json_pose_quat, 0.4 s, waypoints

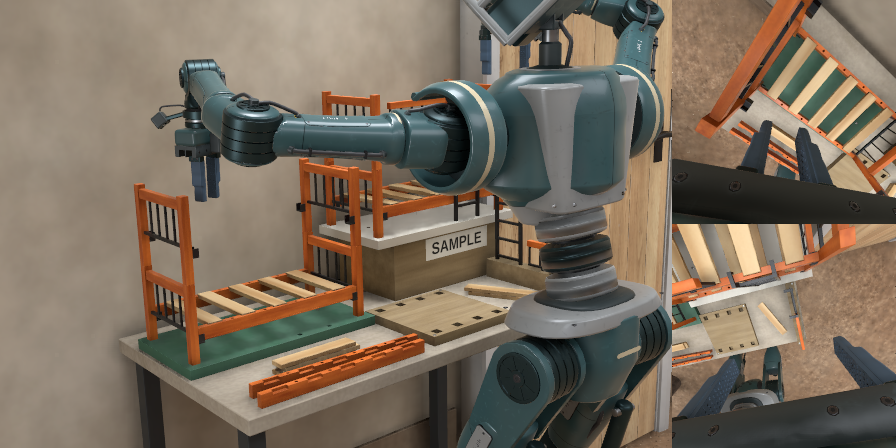R 389 -288 1281, -1 0 -100, 0 -100 0, 110. L 442 445 1101, 0 1 -100, 41 -91 -1, 28. Base. Camera -958 1200 1406, 78 -58 -23, -60 -80 -4
{"right": {"position": [0.389, -0.288, 1.281], "rotation": [0.001, -1.000, 0.000, 0.004], "gripper": 0.110}, "left": {"position": [0.442, 0.445, 1.101], "rotation": [0.005, -0.977, -0.211, -0.003], "gripper": 0.028}, "base": [0.000, 0.000, 0.000]}

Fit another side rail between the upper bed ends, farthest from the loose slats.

{"left": {"position": [0.353, 0.388, 1.004], "rotation": [0.002, -0.907, -0.420, 0.000]}}
